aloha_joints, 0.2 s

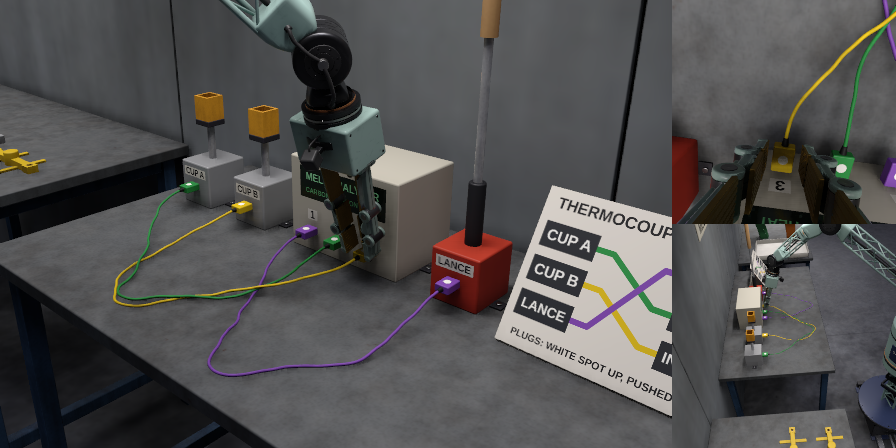R joints 68 54 80 15 34 -43, 451 -903 75, 21 -16 -96, 59 81 0, 38. Torso joints 167. Base. Camera -662 -993 585, 91 11 -39, 11 -99 0
[1.183, 0.934, 1.404, 0.255, 0.589, -0.754, 0.22, 0.167, 0.000, 0.000, 0.000]

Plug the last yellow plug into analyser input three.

[1.179, 0.890, 1.440, 0.250, 0.596, -0.746, 0.30, 0.167, 0.000, 0.000, 0.001]
